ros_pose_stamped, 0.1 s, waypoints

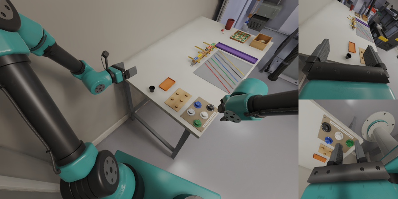R 445 -173 149, 15 0 -99, -91 -39 -14, 34. L 501 335 206, 91 -38 -16, -33 -91 26, 94. Camera 37 27 691, 54 22 -81, 38 -93 0
right_pose: {position: {x: 0.4449, y: -0.1728, z: 0.1492}, orientation: {x: -0.833, y: 0.549, z: -0.063, w: 0.041}}
right_gripper: {position: 0.0341}
left_pose: {position: {x: 0.5013, y: 0.3350, z: 0.2061}, orientation: {x: 0.761, y: -0.048, z: 0.611, w: 0.212}}
left_gripper: {position: 0.0940}

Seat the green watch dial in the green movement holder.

right_pose: {position: {x: 0.4445, y: -0.1786, z: 0.1498}, orientation: {x: -0.832, y: 0.549, z: -0.061, w: 0.043}}
left_pose: {position: {x: 0.5015, y: 0.3350, z: 0.2060}, orientation: {x: 0.761, y: -0.048, z: 0.611, w: 0.212}}
